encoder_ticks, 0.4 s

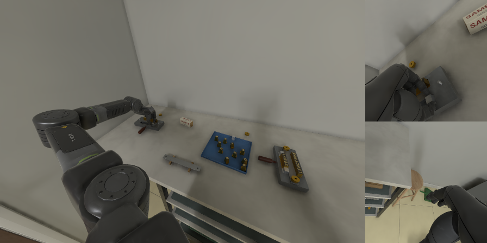R joints 5 80 46 130 -90 102 -147, 319 -387 242, 0 0 -100, 100 0 0, 96, tips 15 -12 123, 21 106 124, 4 106 125, -13 107 122, -28 104 102. L joints 80 112 -90 82 91 -40 6, 267 756 41, -2 4 -100, -83 -56 -1, 7, tips 15 -32 124, 15 -63 125, 7 -45 63, -10 -42 56, -22 -42 51. Torso joints 246. Base. Head 56 32. Camera 82 75 502, 43 70 -57, 82 -57 -7
2107,2957,2573,3526,1021,3211,376,96,15,-12,123,21,106,124,4,106,125,-13,107,122,-28,104,102,2954,3323,1027,2986,3084,1592,2118,7,15,-32,124,15,-63,125,7,-45,63,-10,-42,56,-22,-42,51,246,0,0,2048,2680,2414

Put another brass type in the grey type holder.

2107,2957,2573,3526,1021,3211,376,96,15,-12,123,21,106,124,4,106,125,-13,107,122,-28,104,102,2941,3341,1094,3030,3056,1537,2158,9,15,-31,124,15,-64,125,7,-44,69,-10,-40,63,-22,-41,55,246,0,0,2048,2679,2414
